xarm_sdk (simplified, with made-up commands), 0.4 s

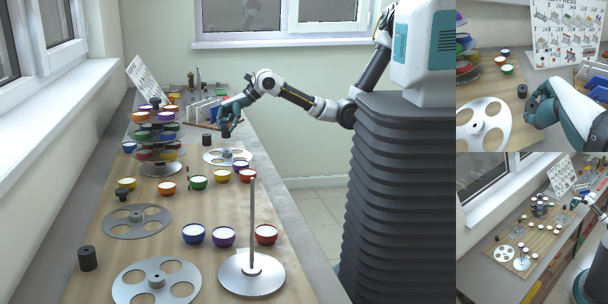R 594 -172 70, 24 44 -86, 88 -48 0, 14, tips 15 25 124, 15 65 125, 6 44 68, -10 40 60, -21 39 55. Base. Camera 559 1182 504, 2 -93 -36, -100 -1 -1
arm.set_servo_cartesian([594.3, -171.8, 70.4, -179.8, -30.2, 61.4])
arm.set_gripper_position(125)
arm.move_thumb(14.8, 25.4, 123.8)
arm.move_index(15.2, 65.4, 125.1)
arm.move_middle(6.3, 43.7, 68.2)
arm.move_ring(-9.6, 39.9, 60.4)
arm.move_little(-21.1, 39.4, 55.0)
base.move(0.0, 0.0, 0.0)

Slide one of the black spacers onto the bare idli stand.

arm.set_servo_cartesian([568.3, -227.3, 153.6, -180.1, -30.3, 51.9])
arm.set_gripper_position(0)
arm.move_thumb(16.0, 34.1, 122.6)
arm.move_index(16.2, 57.5, 123.5)
arm.move_middle(6.3, 43.7, 64.1)
arm.move_ring(-9.5, 40.9, 58.0)
arm.move_little(-21.2, 40.6, 52.3)
